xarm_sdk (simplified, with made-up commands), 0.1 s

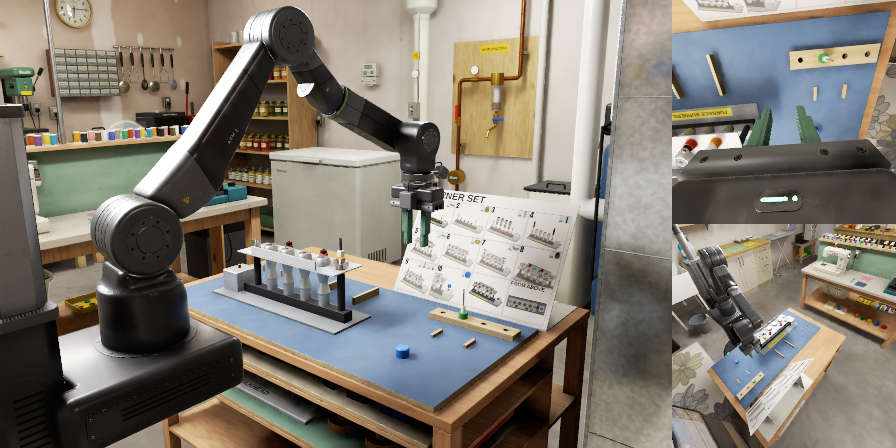R 643 -145 204, -1 1 -100, 2 -100 -1, 32. Base. Camera -365 -853 524, 71 67 -22, 68 -73 -2
arm.set_servo_cartesian([643.0, -144.9, 203.8, -179.6, 0.3, 0.9])
arm.set_gripper_position(248)
base.move(0.0, 0.0, 0.0)

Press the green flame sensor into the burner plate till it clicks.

arm.set_servo_cartesian([667.1, -187.4, 177.9, -179.9, 0.2, 0.9])
